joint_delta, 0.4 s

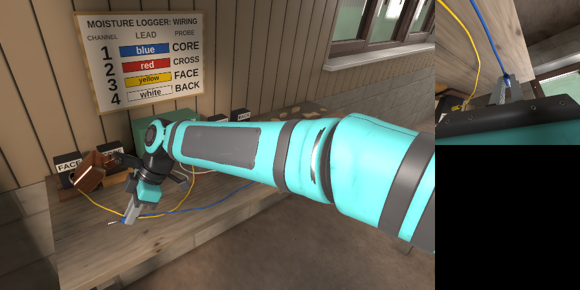R joints -28 -10 120 31 63 -81, 463 331 77, -6 49 -87, -99 -11 0, 13. Camera -3 241 540, 83 -23 -51, -25 -97 2

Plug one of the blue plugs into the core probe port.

R500515476459405704488
